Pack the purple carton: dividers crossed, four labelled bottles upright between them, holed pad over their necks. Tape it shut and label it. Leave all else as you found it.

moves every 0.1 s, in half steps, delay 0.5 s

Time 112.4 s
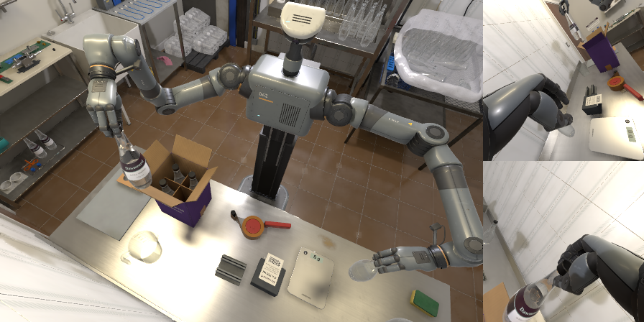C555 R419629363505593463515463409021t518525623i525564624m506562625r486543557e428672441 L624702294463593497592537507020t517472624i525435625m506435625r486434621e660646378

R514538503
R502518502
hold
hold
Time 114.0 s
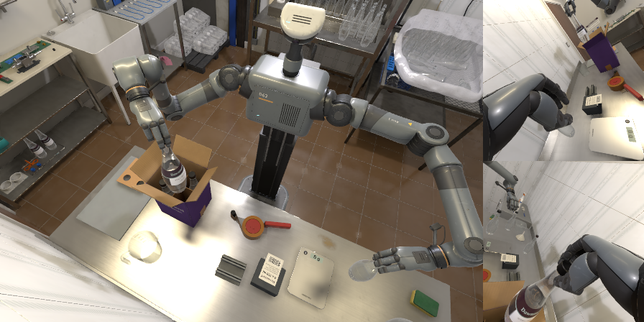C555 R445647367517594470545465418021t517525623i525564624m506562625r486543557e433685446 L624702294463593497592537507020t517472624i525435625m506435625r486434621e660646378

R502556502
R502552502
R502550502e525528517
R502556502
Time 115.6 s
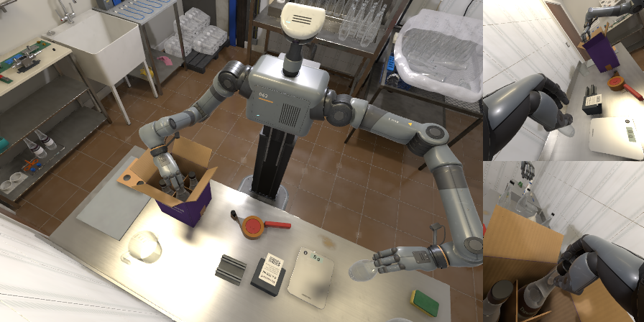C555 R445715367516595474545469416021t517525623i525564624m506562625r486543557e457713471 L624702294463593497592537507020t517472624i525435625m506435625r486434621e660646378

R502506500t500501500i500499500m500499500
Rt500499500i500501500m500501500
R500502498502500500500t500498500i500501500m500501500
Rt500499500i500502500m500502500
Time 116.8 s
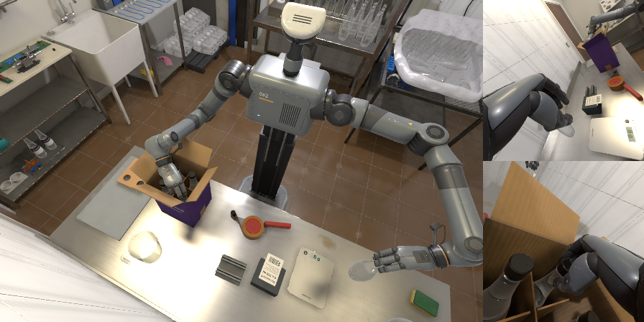C555 R445730367515595473546469416031t517521624i526569625m506567625r486543557e463715474 L624702294463593497592538507020t517472624i525435625m506435625r486434621e660646378

hold
R500484500
R500462500
R498436500
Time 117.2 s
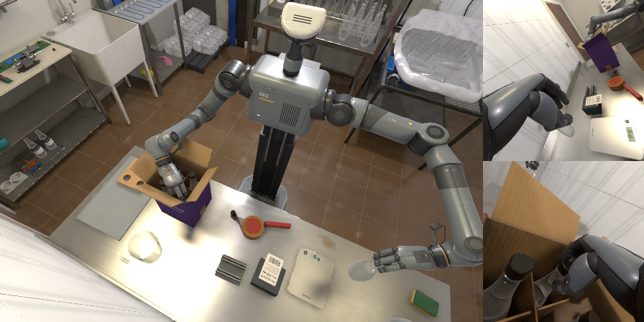C555 R445730367515595474546469416042t517518624i526576625m506577624r487541564e463715474 L624702294463593497592538507020t517472624i525435625m506435625r486434621e660646378

R500416502
R502402502
R498396502t500497500i500503500m500503500
R490400505502506498500t500491500i501508500m500509500
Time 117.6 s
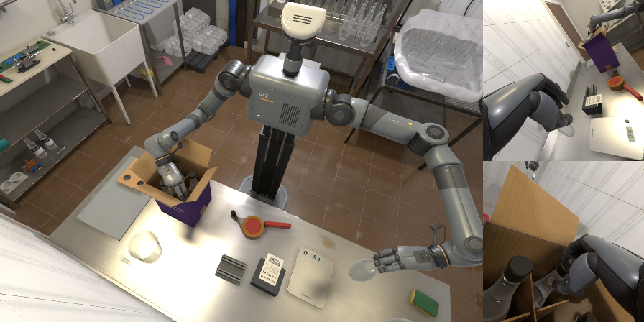C555 R445728367516595474546469416040t517519624i526575625m506575625r487541566e463715474 L624702294463593497592537507020t517472624i525435625m506435625r486434621e660646378

R477406511502514498500t500486500i501514500m500514500e467478476
R461428520504524498500t500483500i502517500m500517500
R448452527506530496500t500482500i502516500m500518500
R442476531506534496500t500482498i501514500m500518499
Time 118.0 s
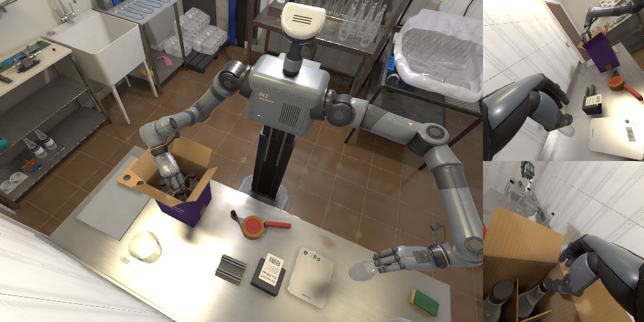C555 R445709367515595474546469416040t517519624i526575625m506575625r487541566e457712471 L624702294463593497592538507020t517472624i525435625m506435625r486434621e660646378

R442492531506536498500t500486498i501510499m500514499
R442498533506536498500
R442502533506534498500i500505499m500503500
R444502533506534498500
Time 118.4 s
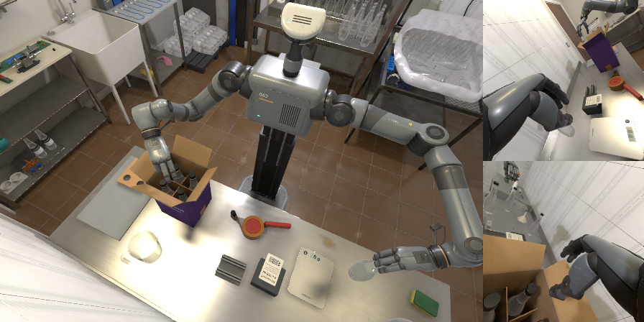C555 R438691370513596474533471410070t517504624i528591625m506590625r487541566e450707466 L624702294463593497592538507020t517472624i525435625m506435625r486434621e660646378

R444502533506536498500
R444502535506536498500
R446502537506534496500
R446500537506534496500
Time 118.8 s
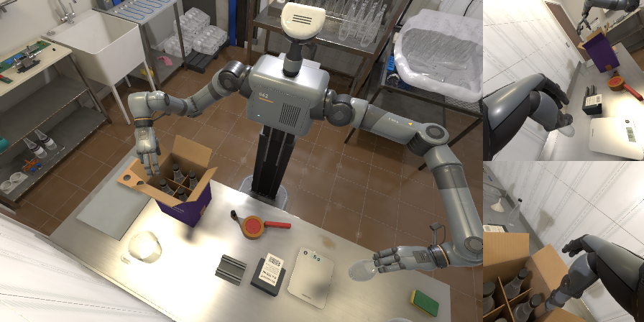C555 R425689377508597476508475403096t517487622i529603624m506607624r487541566e448706471 L624702294463593497592538507020t517472624i525435625m506435625r486434621e660646378

R446502537508536498500e500498508
R446502539508536498500
R448504539506534498500
R448506539506534498500
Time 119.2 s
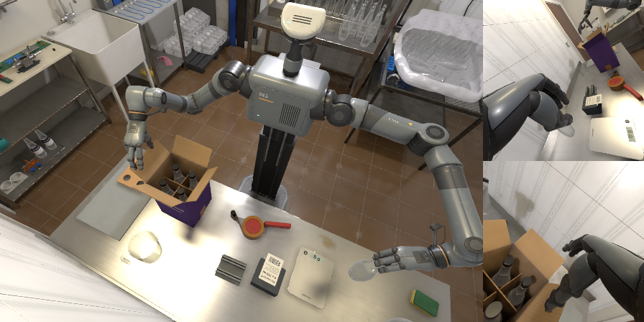C555 R413690385504598479481480404096t517487622i529607623m506607624r487541566e449705476 L624702294463593497592538507020t517472624i525435625m506435625r486434621e660646378

R448510541506536498500
R450514541506536498500
R449520543506534498500
R449526543508534498500
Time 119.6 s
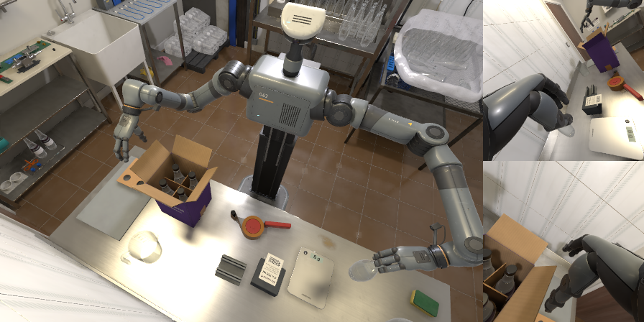C555 R401690394501599483456486412096t517487622i529607623m506607624r487541566e449704478 L624702294463593497592538507020t517472624i525435625m506435625r486434621e660646378

R449534543508534496500
R451544543506534498500
R453556543506534498500
R455570543506534498500
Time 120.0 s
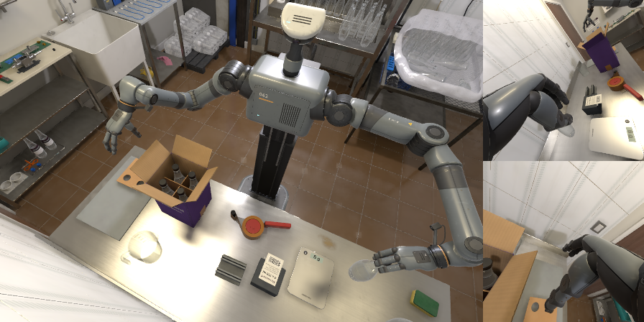C555 R389693403499599488433490426096t517487622i529607623m506607624r487541566e449704480 L624702294463593497592538507020t517472624i525435625m506435625r486434621e660646378

R457580542506532498500
R464590536506526498500
R470594528504520498500
R479598523502516500500
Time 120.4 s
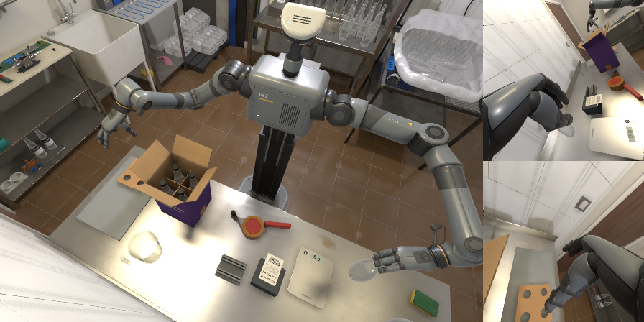C555 R378701413499600493416495445096t517487622i529607623m506607624r487541566e450704483 L624702294463593497592538507020t517472624i525435625m506435625r486434621e660646378

R483602517502514500500
R487602511502510500500
R492602508502506500500
R496604504
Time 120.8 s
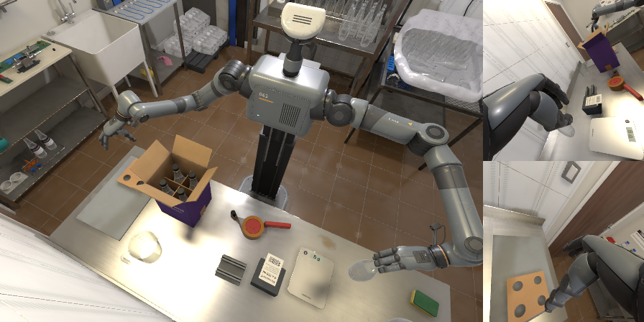C555 R370719422500600498406499465096t517487622i529607623m506607624r487541566e455707484 L624702294463593497592538507020t517472624i525435625m506435625r486434621e660646378

R498602502e518512493
R500600500e515510491
R498588502e511510487
R500566500e509508486
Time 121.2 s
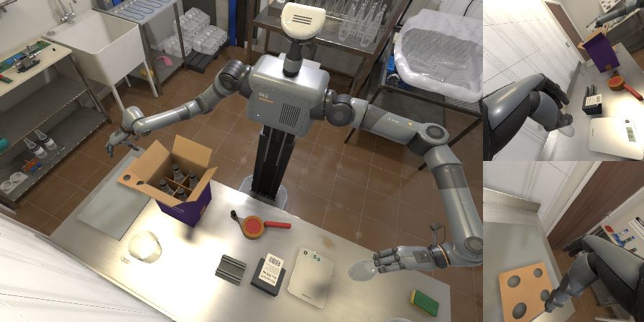C555 R367742425500600500404500473096t517487622i529607623m506607624r487541566e461711483 L624702294463593497592538507020t517472624i525435625m506435625r486434621e660646378

R500544498e505506490
R500520500e502502496
hold
hold
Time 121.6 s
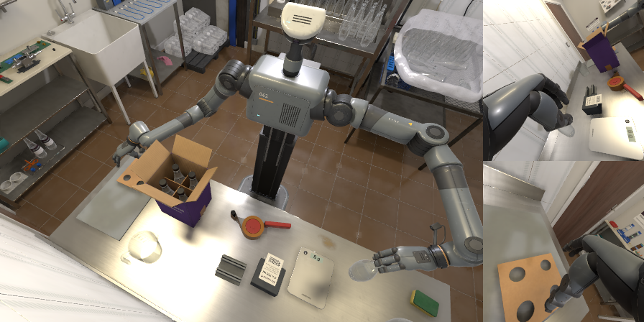C555 R366764426501600500403501474096t517487622i529607623m506607624r487541566e465714481 L624702294463593497592537507020t517472624i525435625m506435625r486434621e660646378

R500500502500502500500
hold
hold
hold
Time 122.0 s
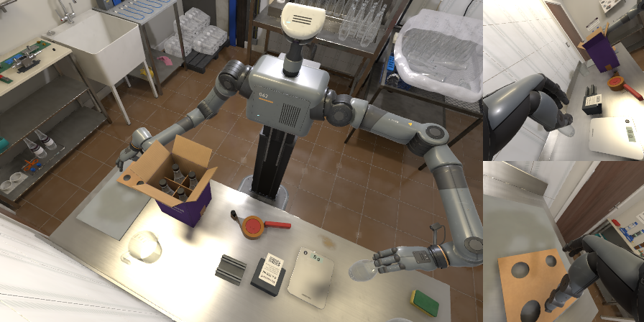C555 R366772425500600500403500474096t517487622i529607623m506607624r487541566e465716479 L624702294463593497592537507020t517472624i525435625m506435625r486434621e660646378

Rm500493500
Ri500499500m500467495
Rm500444474
Rm500447458
Rm500469460
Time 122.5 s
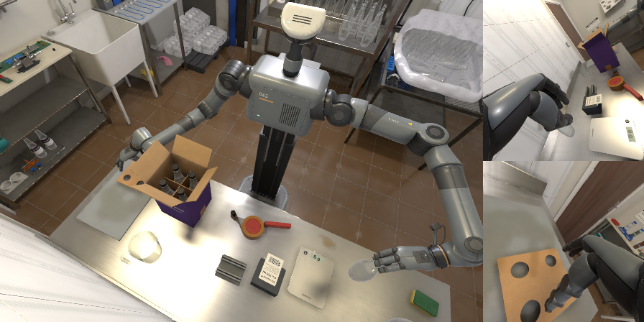C555 R366772426500600500403500475096t517487622i529607623m506607624r487541566e466716479 L624702294463593497592537507020t517472624i525435625m506435625r486434621e660646378

Rm500490476
Rm500497491
Rm500499494
R500502500m500500496
